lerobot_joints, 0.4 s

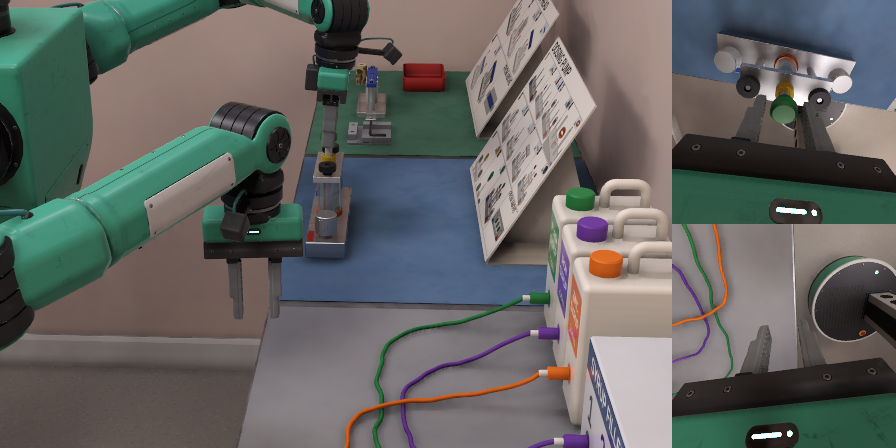R joints 98 69 -88 126 -82 95 -38, 449 -317 156, 0 1 -100, -100 -9 0, 31. L joints 107 54 -99 113 105 -94 -122, 508 262 169, -9 1 -100, -1 -100 -1, 40. Torso joints 644. Base. Camera 589 -1461 760, -4 92 -40, 100 4 0
{"right_j1.pos": 97.8, "right_j2.pos": 69.3, "right_j3.pos": -87.8, "right_j4.pos": 126.0, "right_j5.pos": -82.0, "right_j6.pos": 95.4, "right_j7.pos": -37.9, "right_grip.pos": 28, "left_j1.pos": 106.7, "left_j2.pos": 54.3, "left_j3.pos": -98.9, "left_j4.pos": 113.0, "left_j5.pos": 104.7, "left_j6.pos": -93.9, "left_j7.pos": -122.4, "left_grip.pos": 37, "t1.pos": 644.1, "forward.pos": 0.0, "left.pos": 0.0, "turn_left.pos": 0.0}

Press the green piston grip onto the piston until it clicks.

{"right_j1.pos": 98.0, "right_j2.pos": 69.3, "right_j3.pos": -87.6, "right_j4.pos": 126.0, "right_j5.pos": -81.8, "right_j6.pos": 95.6, "right_j7.pos": -37.9, "right_grip.pos": 28, "left_j1.pos": 110.4, "left_j2.pos": 53.8, "left_j3.pos": -99.0, "left_j4.pos": 112.0, "left_j5.pos": 107.8, "left_j6.pos": -95.8, "left_j7.pos": -122.7, "left_grip.pos": 37, "t1.pos": 642.1, "forward.pos": 0.0, "left.pos": 0.0, "turn_left.pos": 0.0}
